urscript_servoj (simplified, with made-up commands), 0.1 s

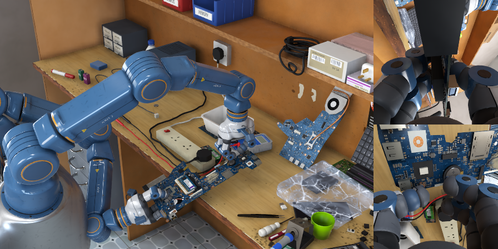R joints 9 50 0 65 -21 63 -165, 597 -277 934, 0 3 -100, -97 25 1, 13, tips 0 -19 108, 15 17 109, -15 18 109. L joints -5 118 30 94 138 110 -68, 370 -231 833, 86 -40 32, -34 2 94, 7, tips 0 19 115, 16 -12 120, -15 -10 119. Torso joints 169. Camera -288 -1274 1800, 50 70 -50, 81 -59 -2
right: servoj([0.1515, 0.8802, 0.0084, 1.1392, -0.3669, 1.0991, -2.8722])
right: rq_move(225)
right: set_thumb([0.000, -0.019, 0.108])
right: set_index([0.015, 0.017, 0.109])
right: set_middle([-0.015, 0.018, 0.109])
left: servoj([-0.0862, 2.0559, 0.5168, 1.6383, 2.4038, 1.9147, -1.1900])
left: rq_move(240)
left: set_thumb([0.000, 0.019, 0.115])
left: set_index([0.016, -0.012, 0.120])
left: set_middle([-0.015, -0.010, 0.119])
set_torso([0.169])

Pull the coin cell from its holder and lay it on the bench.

right: servoj([0.1376, 0.8072, -0.0175, 1.2729, -0.3761, 0.9525, -2.7652])
right: rq_move(255)
right: set_thumb([0.000, -0.009, 0.100])
right: set_index([0.015, 0.008, 0.103])
right: set_middle([-0.015, 0.009, 0.103])
left: servoj([-0.0886, 2.0526, 0.5208, 1.6288, 2.4023, 1.9087, -1.1881])
left: rq_move(255)
left: set_thumb([0.000, -0.003, 0.098])
left: set_index([0.018, 0.011, 0.105])
left: set_middle([-0.016, 0.011, 0.104])
